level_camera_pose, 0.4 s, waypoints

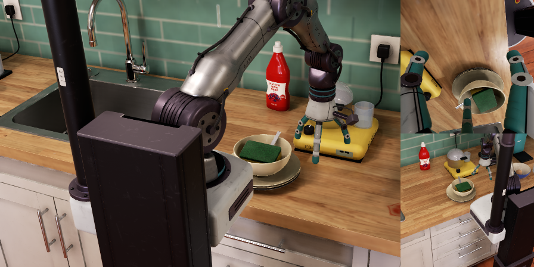R 240 737 1228, 0 100 -1, -98 -1 -20, 119, tips 0 -68 123, 60 35 123, -59 34 123. Camera 874, -3 49 87, 100 7 0
R560684557500600499402499480119t500500500i500500500m500500500

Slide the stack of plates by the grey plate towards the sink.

R569699552500600500408500462119
